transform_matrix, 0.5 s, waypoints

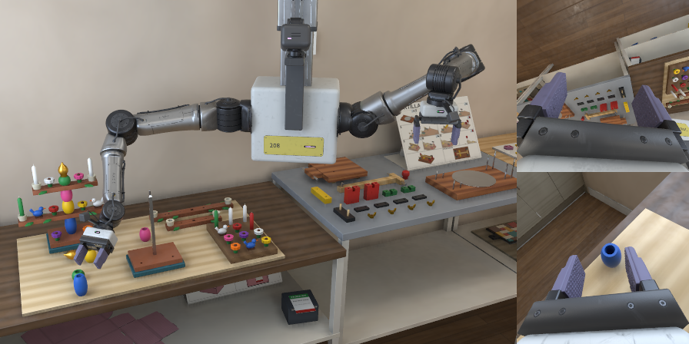R 545 -592 108, 85 -17 -49, -20 -98 0, 58. L 406 414 493, 0 0 -100, 0 -100 0, 94. Base. Camera 1999 90 1037, -92 -10 -39, -11 99 0
right matrix: 0.480 -0.198 0.855 0.545 -0.098 -0.980 -0.172 -0.592 0.872 -0.001 -0.490 0.108; gripper: 0.058
left matrix: 1.000 0.001 0.000 0.406 0.001 -1.000 0.000 0.414 0.000 0.000 -1.000 0.493; gripper: 0.094
base: 0.000 0.000 0.000

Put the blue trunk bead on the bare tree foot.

right matrix: 0.323 -0.500 0.803 0.550 -0.188 -0.866 -0.464 -0.590 0.928 -0.001 -0.374 0.102
left matrix: 1.000 0.001 0.000 0.405 0.001 -1.000 0.000 0.414 0.000 0.000 -1.000 0.493
